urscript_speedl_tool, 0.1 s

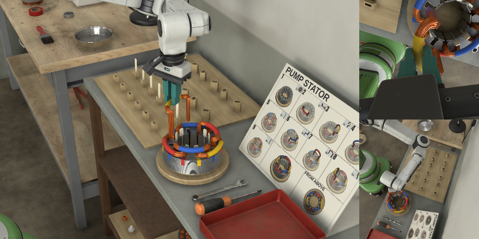R -30 804 1335, -2 100 3, 82 3 -57, 14. Base. Camera 1007, -1 55 84, 100 1 0

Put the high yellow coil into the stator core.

speedl(in_tool([0.005, 0.007, 0.093, -0.01, -0.02, 0.00]), a=5)
rq_move(255)
set_base([0.000, 0.000, 0.00])
